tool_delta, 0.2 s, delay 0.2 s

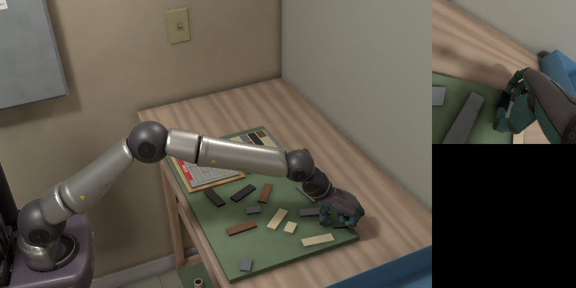R 255 949 1008, 0 100 0, 100 0 0, 20, tips 17 21 106, 17 70 107, 6 43 73, -10 40 65, -21 39 59. Base. Camera 969, -4 56 83, 100 7 0

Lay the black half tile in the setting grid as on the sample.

R500499494501500501485t500507498i501493498m500500495r500500495l501501496 B500500500
